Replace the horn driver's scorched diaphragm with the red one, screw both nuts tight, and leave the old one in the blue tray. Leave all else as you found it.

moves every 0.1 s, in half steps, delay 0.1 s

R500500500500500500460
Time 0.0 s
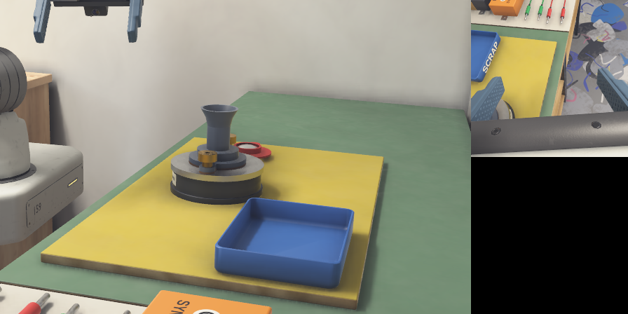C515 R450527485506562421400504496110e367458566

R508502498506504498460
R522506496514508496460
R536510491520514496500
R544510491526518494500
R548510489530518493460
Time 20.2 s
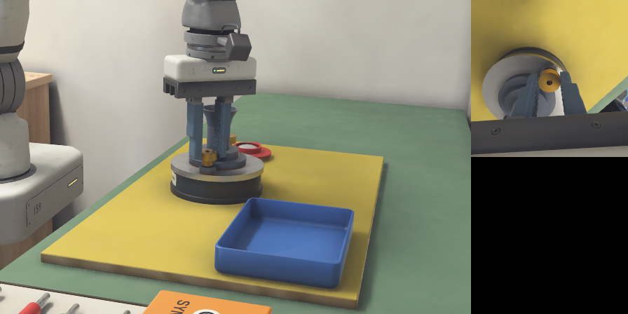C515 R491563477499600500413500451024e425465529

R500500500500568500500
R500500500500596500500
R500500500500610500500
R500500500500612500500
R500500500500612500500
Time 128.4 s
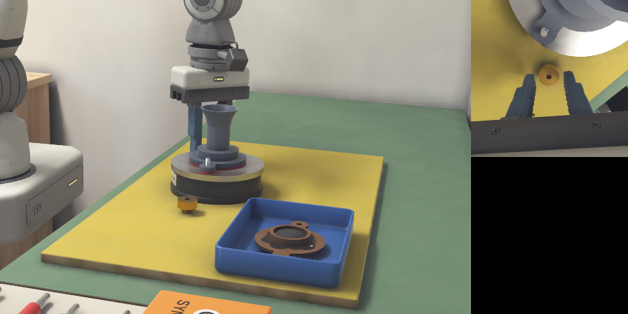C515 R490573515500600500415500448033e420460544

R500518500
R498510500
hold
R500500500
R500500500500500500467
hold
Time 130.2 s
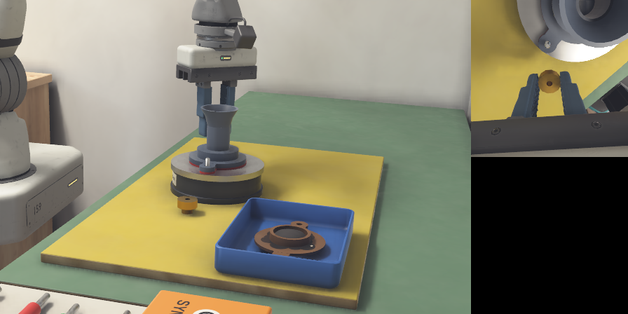C515 R493561510500600500415500448024e418459544

R525484456
R514514478
R504518494
hold
hold
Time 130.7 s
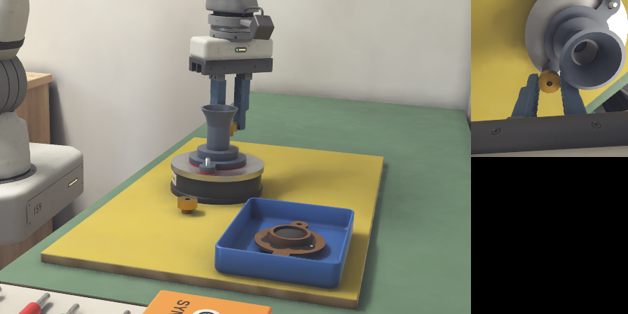C515 R498559502500600500415500448024e422461540

hold
R500506500
R500512502
R500516502
R500516500
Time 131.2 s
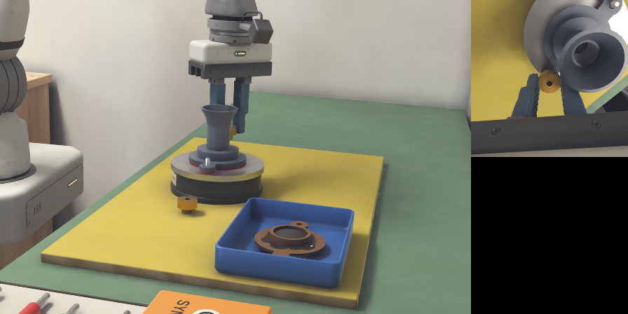C515 R498561502500600500415500448024e423461540

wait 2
R500500500
hold
R500500500498504500500
R500500500500518500500
R500500500500540500500
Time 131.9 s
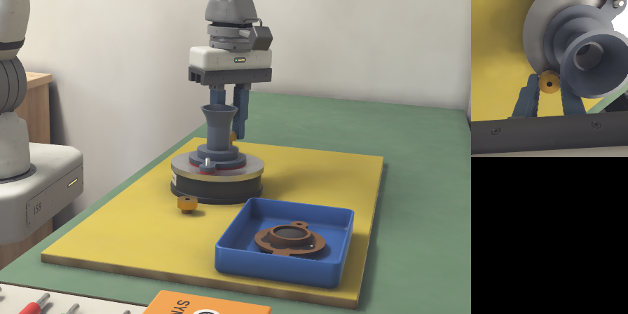C515 R498563502500600500414500449023e424462539

R500500500500570500500
R498500500500596498500
R498500500500608498500
R498500500500612500500
R500500500500612500500
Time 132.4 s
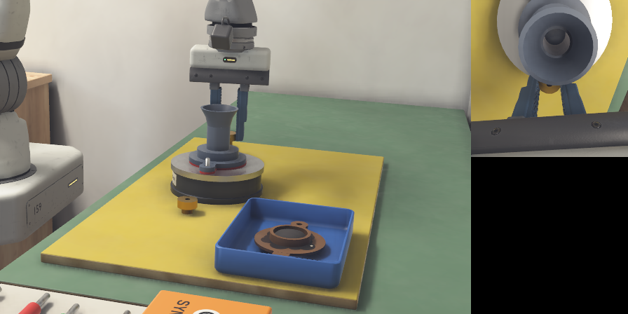C515 R497563502500600500401500515023e423462539

R500500500500608498500
R500500500500584498500
R500500500500554500510
R500500500500510500506
R500500500500470498500
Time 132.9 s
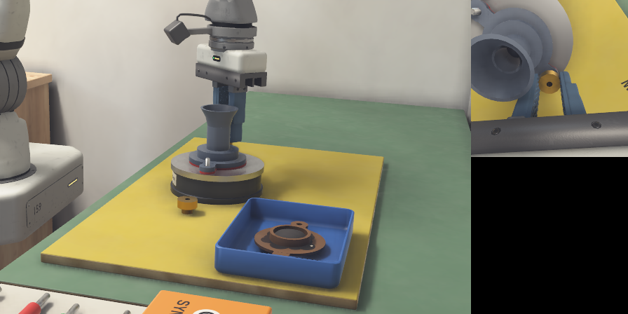C515 R497563502500600500444500583023e424462539

R500500500500430500500
R500500500500404500500
R500500500500390500500
R500498500498388500500
R500498500498388500500
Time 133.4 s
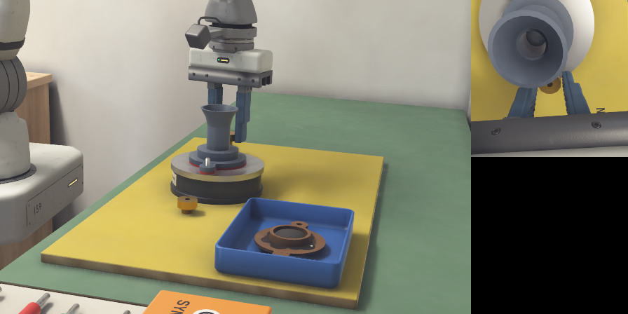C515 R497563502500600500405500532029e423462539

R500500500500394500500
R500500500500416500500
R500500500500446500471
R500500500500490500500
R500500500500530500500
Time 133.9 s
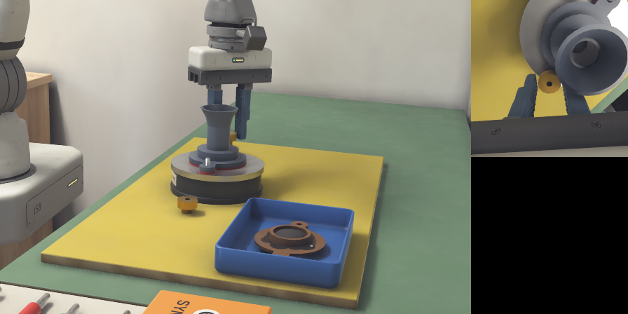C515 R497563502500600500412500452026e423462539

R500500500500570500500
R500500500500598500500
R500500500500610500500
R500500500500612500500
R500500500500612498500
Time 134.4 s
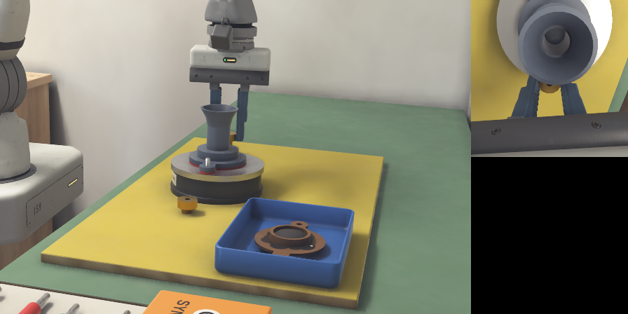C515 R497563502500600500401500515024e423462539

R500500500500606498500
R500500500500584500500
R500500500500554500510
R500500500500510500505
R500500500500470500500
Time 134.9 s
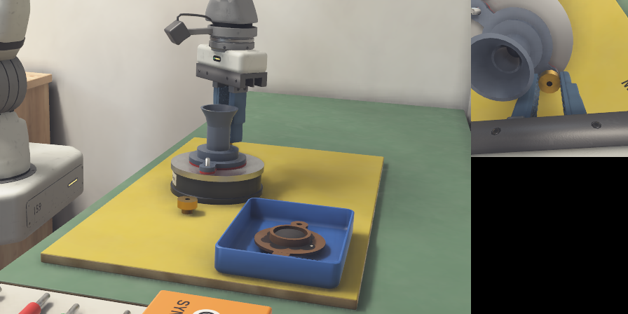C515 R497563502500600499444500583024e424462539

R500500500500430500500
R500498500500402500500
R500498500500390500500
R500500500500390500500
R498500500500390500500
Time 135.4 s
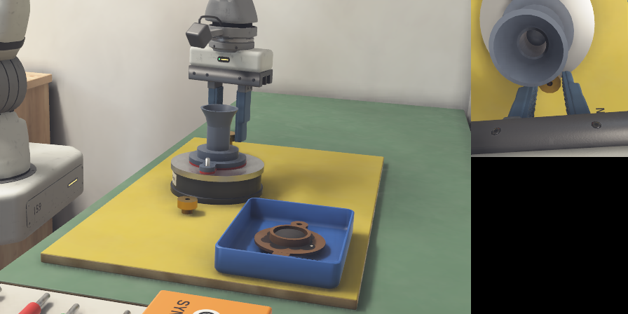C515 R498563502500600500405500532029e423462539

R498500500500394500500
R500500500500416500500
R500500500498446500471
R500500500500488500500
R500498500500530500500
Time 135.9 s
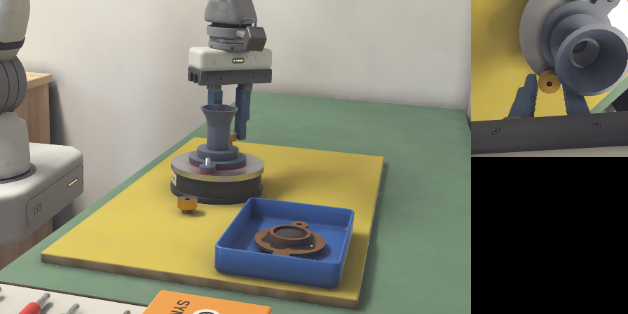C515 R497563502500600500412500453027e423462539

R500498500500570500500
R500498500500598500500
R500498500500610500500
R500498500500612498500
R500498500500612498500
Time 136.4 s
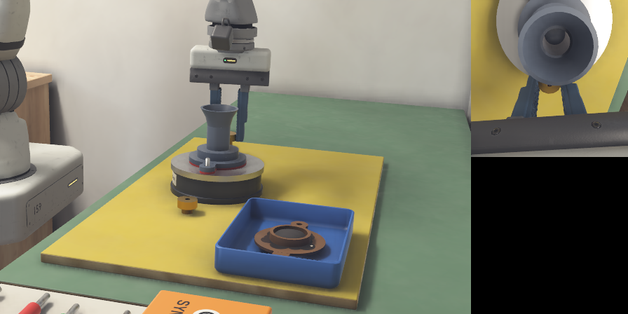C515 R497563502500600500401500515024e424462539

R500498500500606498500
R500498500500584500500
R500498500500554500510
R500498500500510498505
R500498500500470498500
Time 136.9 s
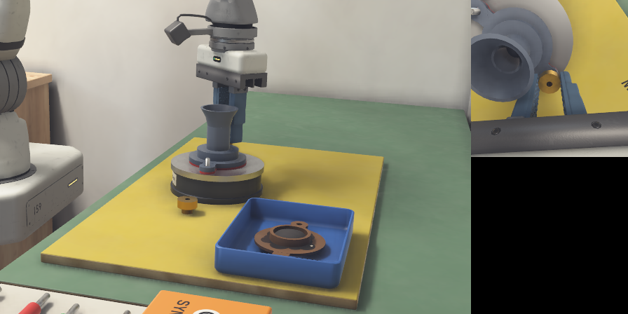C515 R497563502500600500444500583024e424462539

R500498500500430500500
R500500500500402502500
R500500500500392502500
R498500500500390500500
R498500500500388500500
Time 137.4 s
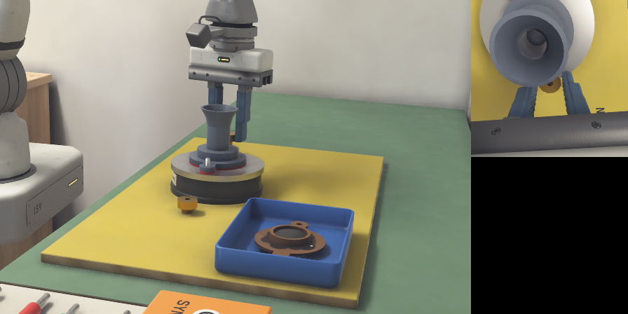C515 R498563502500600500405500532029e424462539

R500500500498392500500
R500500500498416500500
R500500500500444500500
R500500500500472500500
R500500500500490500500
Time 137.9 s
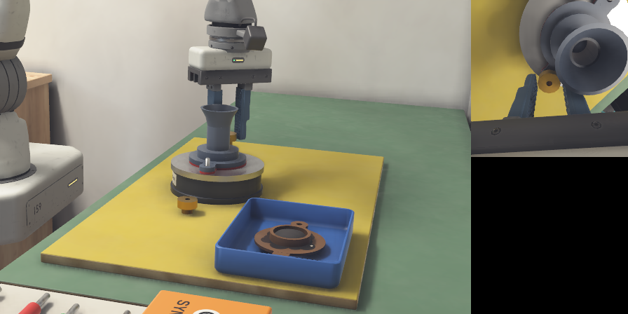C515 R497563502500600500412500452029e423462539

hold
hold
R500500500500520500471
R500500500500542500500
R500500500500572500500
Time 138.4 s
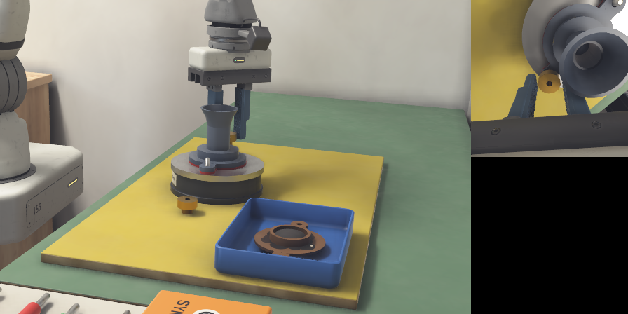C515 R497563502500600499412500452029e423462539

R500500500500596500500
R500498500500608498500
R500498500500612498500
R500498500502612498500
R500498500500606498500
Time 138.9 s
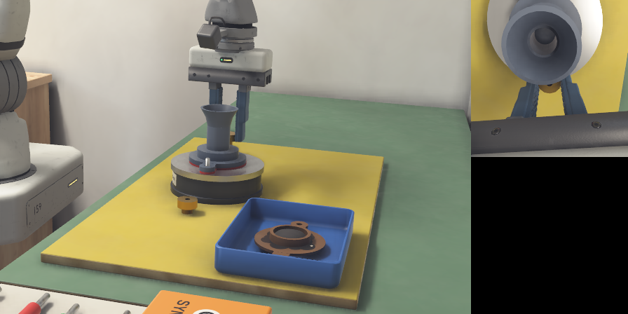C515 R497563502500600499406500535025e424462539

R500498500500584498500
R500498500500554500510
R500498500500512500504
R500498500500470498500
R498500500500430500500
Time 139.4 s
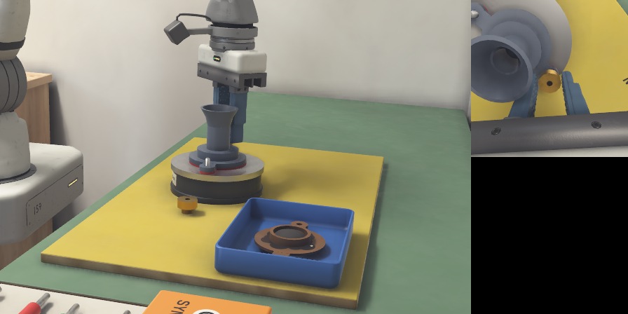C515 R498563502500600500443500582030e424462539

R498500500500404500500
R500500500500392500500
R500500500498388500500
R500500500498388500500
R500500500500392500500
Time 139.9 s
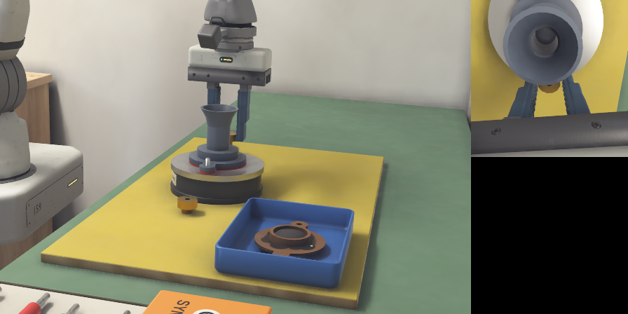C515 R497563502500600500401500512029e423462539

R500500500500416500500
R500500500500446500471
R500500500500490500500
R500498500500530500500
R500500500500570500500
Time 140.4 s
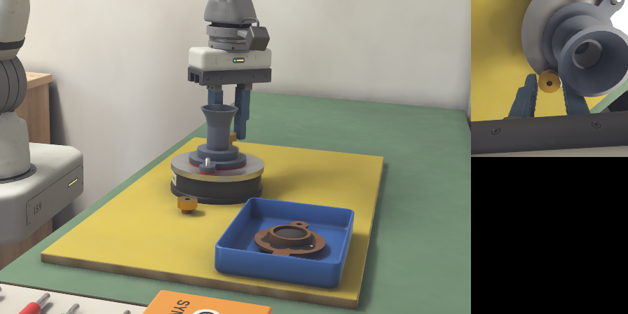C515 R497563502500600500412500453026e423462539

R500500500500598500500
R500500500500610500500
R500498500500612500500
R500498500500612498500
R500498500500606498500
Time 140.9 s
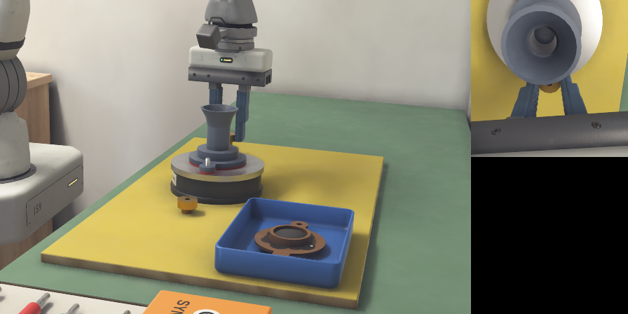C515 R497563502500600499406500535025e424462539

R500498500500584498500
R500498500500554498510
R500498500500510500504
R500498500500470500500
R500500500500430500500
